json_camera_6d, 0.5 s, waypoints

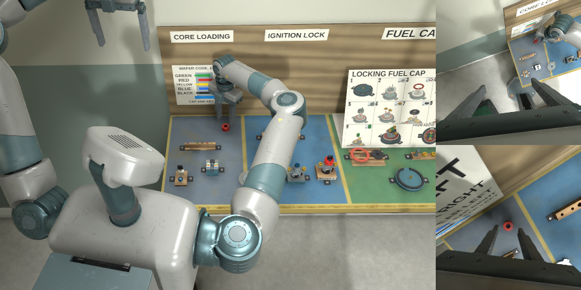R 30 -105 1513, 2 66 75, 76 48 -44, 54. L -273 -297 1104, 2 66 75, 98 13 -14, 128. Base. Camera 1133, -2 -66 -75
{"right": {"position": [0.030, -0.105, 1.513], "rotation": [0.648, -0.584, 0.490, 0.761, 0.477, -0.439], "gripper": 0.054}, "left": {"position": [-0.273, -0.297, 1.104], "rotation": [0.190, -0.742, 0.643, 0.981, 0.130, -0.140], "gripper": 0.128}, "base": [0.000, 0.000, 0.000]}

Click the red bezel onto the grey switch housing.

{"right": {"position": [0.032, -0.077, 1.547], "rotation": [0.648, -0.583, 0.491, 0.761, 0.476, -0.441], "gripper": 0.054}, "left": {"position": [-0.273, -0.297, 1.105], "rotation": [0.191, -0.742, 0.642, 0.981, 0.130, -0.141], "gripper": 0.128}, "base": [0.000, 0.000, 0.000]}
